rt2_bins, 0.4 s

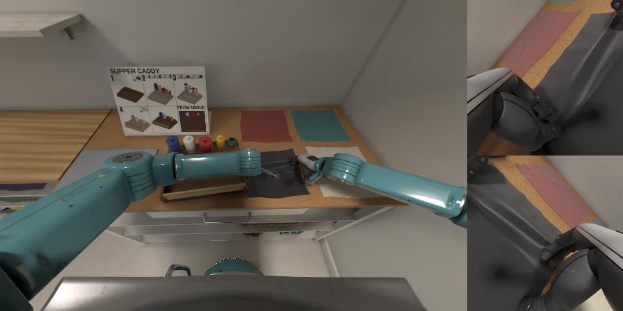R 470 -260 817, 0 1 -100, 99 14 1, 63, tips 15 7 124, 21 85 125, 4 85 125. L 496 -71 816, 2 -1 -100, -99 14 -2, 0, tips 16 -33 123, 21 -47 124, 4 -44 124. Base. Head 0 52. Camera 143 0 1356, 62 0 -79, 0 -100 0

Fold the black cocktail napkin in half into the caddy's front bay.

0 128 128 129 128 128 128 95 128 129 128 128 128 128 128 129 128 128 128 128 128 128 128 255 128 128 128 128 128 128 128 128 128 128 128 128 128 128
